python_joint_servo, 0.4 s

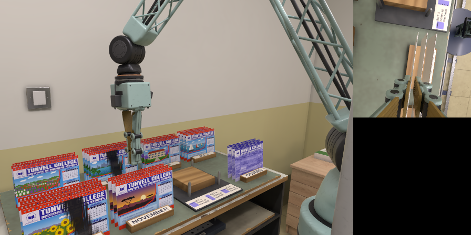R joints -31 25 115 4 45 118, 550 338 205, -10 0 -99, -99 0 10, 8. Torso joints 157. Camera -147 731 498, 76 -62 -20, -63 -78 2
arm.servo_j([-0.547, 0.435, 2.015, 0.076, 0.780, 2.060])
arm.gripper.move(0.008)
torso.move(0.157)

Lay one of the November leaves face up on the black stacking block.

arm.servo_j([-0.536, 0.459, 2.046, 0.078, 0.724, 2.046])
arm.gripper.move(0.009)
